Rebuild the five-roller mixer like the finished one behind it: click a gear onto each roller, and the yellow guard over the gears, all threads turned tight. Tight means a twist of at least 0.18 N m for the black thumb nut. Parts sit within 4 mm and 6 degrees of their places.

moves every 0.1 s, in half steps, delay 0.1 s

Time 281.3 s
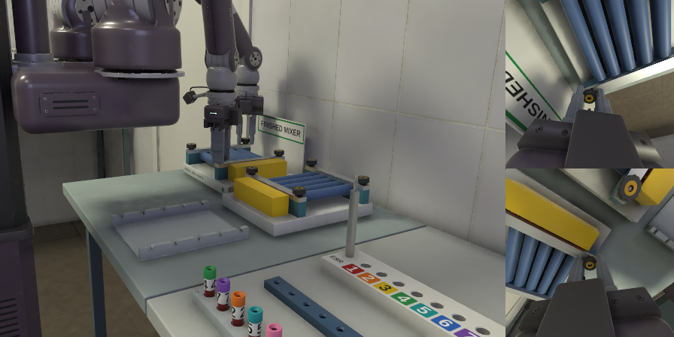C515 R482566516499600500452500412025e475446486 L496566573500600500403500523024e459458544

R502498497500560497510 L498494496500562500510
R502498497501512498508 L498494496500514500509
R502498497500462500500 L500496497500462500500
R500500497500424500500 L500498497500422500500
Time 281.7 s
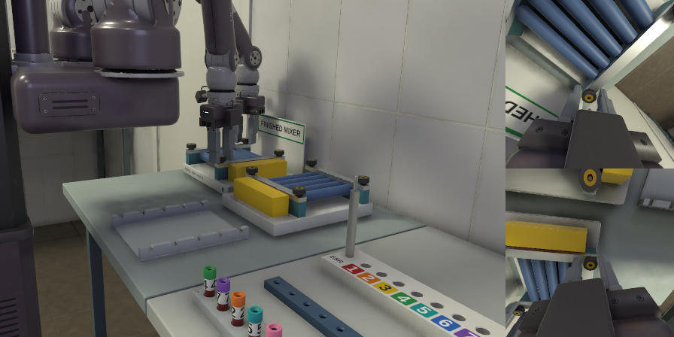C515 R483566516500600500442500418033e475446486 L496566573500600499406500535033e459458544

R498500499500400500500 L498498499500400500500
R498498499500390500500 L498498499500392500500
R500498497500390500500 L500498497500392500500
R500498497500392500500 L501498496502392501500
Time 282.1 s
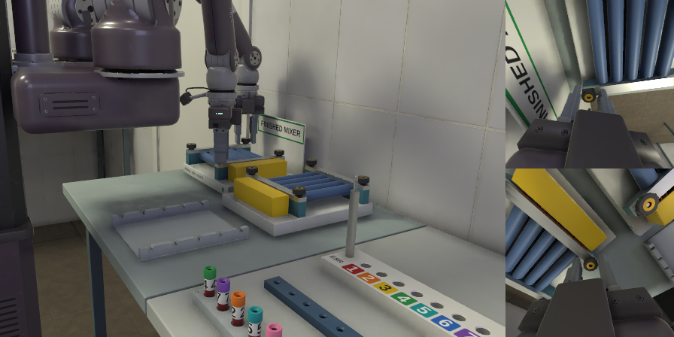C515 R483566516500600500506500400033e475446486 L495566573500600499405500469033e459458544

R500498497500392500500 L500498497500392500500
R500498497500390500500 L500498497500390500500
R500498497500390500500 L498496499500390500500
R500498497498392499500 L500498497500392500500
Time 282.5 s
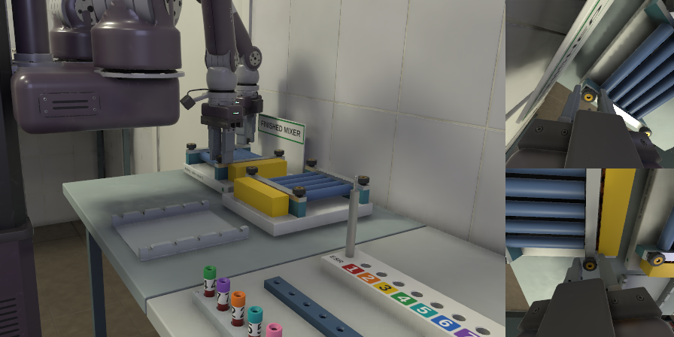C515 R483566516500600500583500445033e475446486 L495566573500600500468500405033e460457544

R500498497498392499500 L501498498500390500500
R500498497500392500500 L500498497500392500500
R500498497499390502500 L500496497500390500500
R498498496499392502500 L500498497500392500500
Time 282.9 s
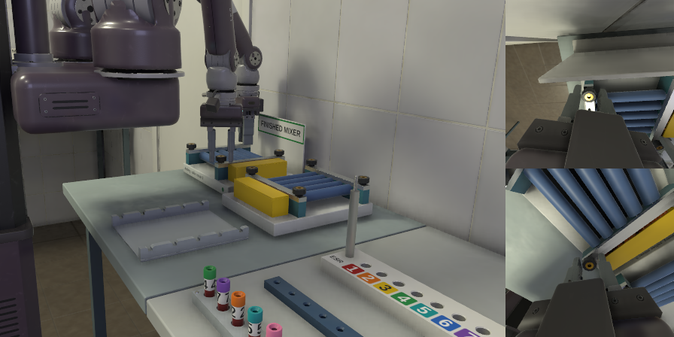C515 R483566516500600500597500524033e475446486 L496566573500600500548500412033e460457544

R497498498500392500500 L498498499500392500500
R498498499500392500500 L497498498500392500500
R500498497500390500500 L498498496500392500500
R500498497500392500500 L500498497500392500500
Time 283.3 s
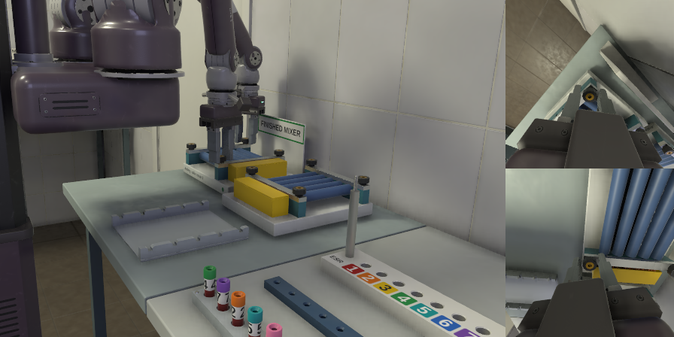C515 R482566516500600500549501587033e475446486 L495566573499600500597501475033e460457544

R500498497500392500500 L500498497500390500500
R500500497500390500500 L500498497501390498500
R500500497500392500500 L500498497501392498500
R500498497500392500500 L500496497500392500500
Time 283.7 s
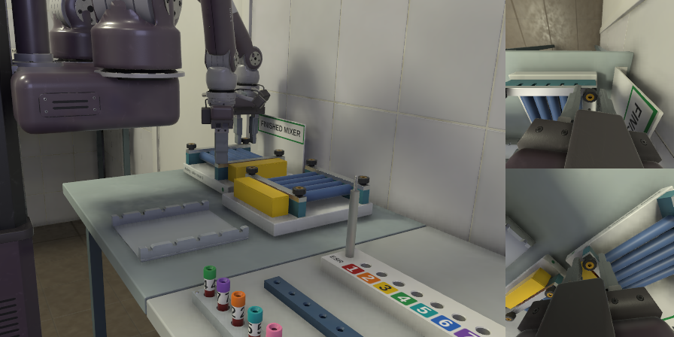C515 R482567516500600499469501595033e475446487 L496566573500600500584500554033e460457544

R500498497500394500486 L500496497500396500485
R500498497500412500500 L500498497500412500500
R500498497500436500500 L500498497500436500500
R500498497500464500500 L498498496500464500500
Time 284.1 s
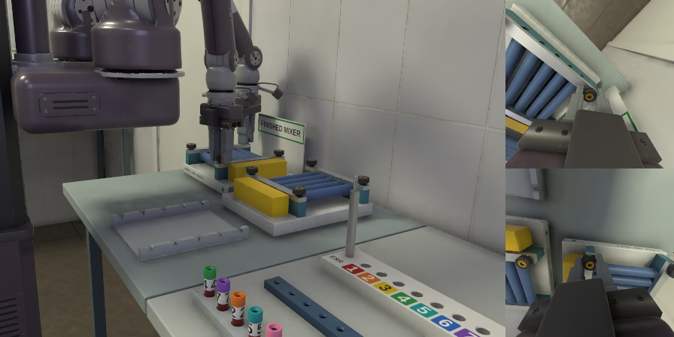C515 R482566516500600500420501560025e475446486 L496566573500600500538500593024e460457544

hold
R500498497500500500492 L498498496500498500492
hold
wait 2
R500498497502526501500 L496500495500528500500
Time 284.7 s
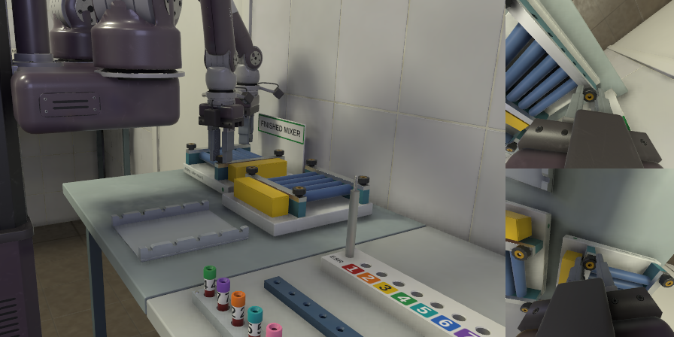C515 R482566516501600499414501552025e475446487 L496566573500600500528500596024e460457544

R500498497502554501500 L495502496500556500500
R500498497502580501500 L495502496500580500500
R500498497502598501500 L495502496500600500500
R500498497500606500500 L495502496500610500500
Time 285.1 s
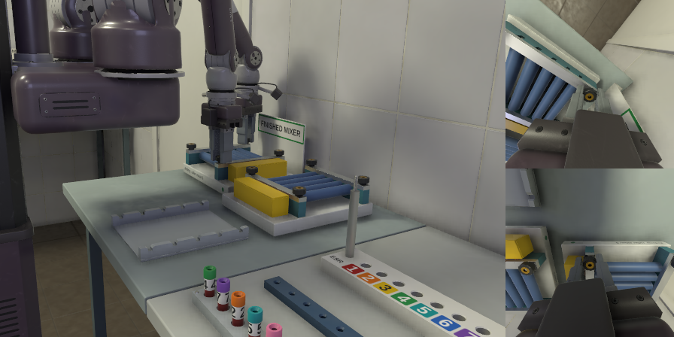C515 R482566516500600500439500579025e475446486 L496566573500600500560501580024e460457544

R498498499500608500500 L495502496501610498500
R498498499500610500500 L495502496501610498500
R498498499500608500500 L498502496500610500500
R498498499501608498500 L498502496500612500500
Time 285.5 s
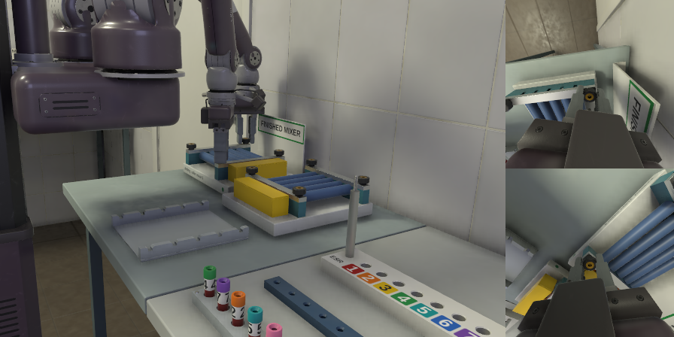C515 R482566516500600500526500597025e475446486 L496566573500600500600500501024e460457545

R498498499501608498500 L498502496500610500500
R498498499500610500500 L498502496502612501500
R498498499502608501500 L498502496502610501500
R500498500503608500500 L498502496502612501500
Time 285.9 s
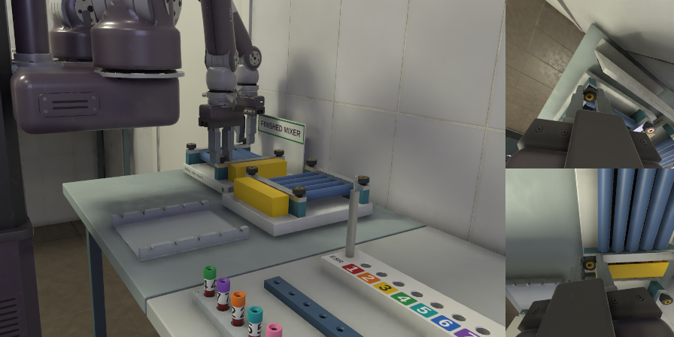C515 R482567516500600499588500547025e475446486 L495566573500600500569500428024e460457545

R500498500501608498500 L498502496500612500500
R500498500501608498500 L498502496500612500500
R500498500501608498500 L498502496502610501500
R500498500501610498500 L499502494502610501500
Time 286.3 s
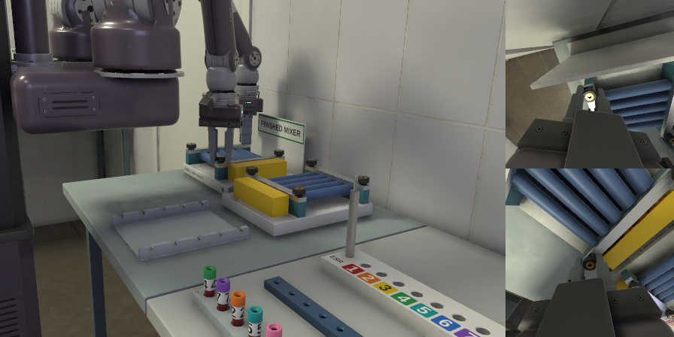C515 R482567516500600499598500478025e475446486 L495566573500600499504499400024e460457545

R500498500501608498500 L499502494500610500500
R500498500501608498500 L499502494500612500500
R501498498501608498500 L498502493500612500500
R501498498501610498500e501496508 L498502493500612500500e489514492
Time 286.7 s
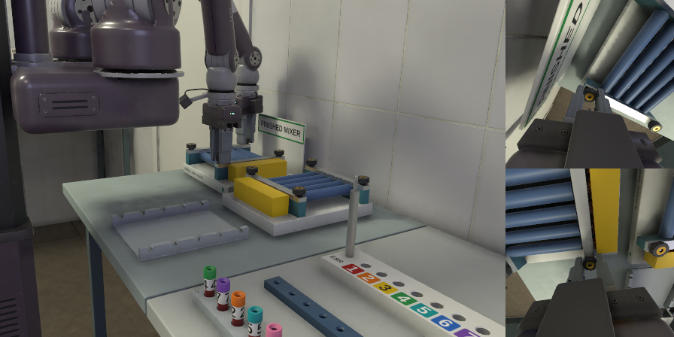C515 R482567516499600500541500409025e475447486 L495566573500600500423500437024e461457545

R501498498501610498500 L498502493500612500500
R501498498501610498500 L498502493501612498500
R501498498501606498500 L498502493501608498500
R501498498501586498500 L498502493500590500500
